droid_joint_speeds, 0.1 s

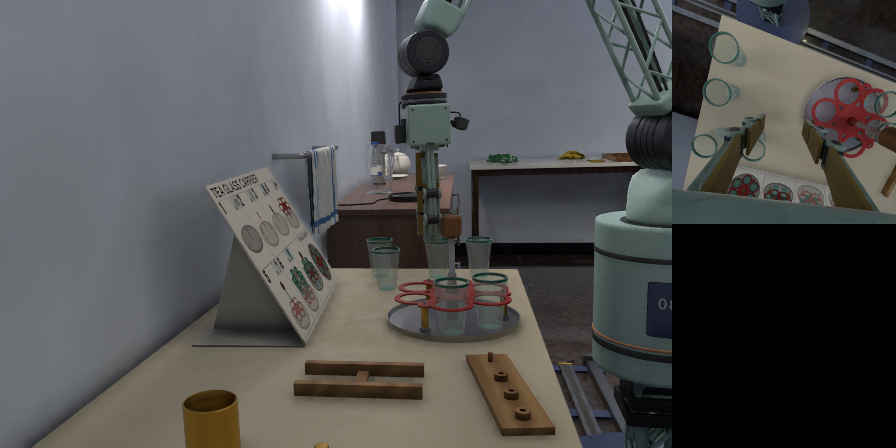R joints 66 23 129 2 29 8, 257 -503 142, 1 2 -100, 97 23 2, 75. Torso joints 45. Camera 1535 -396 358, -96 -22 -16, -22 97 -4

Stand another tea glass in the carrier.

[0.27, 0.18, -0.40, 0.03, 0.26, -0.96, 0.58, 0.000]
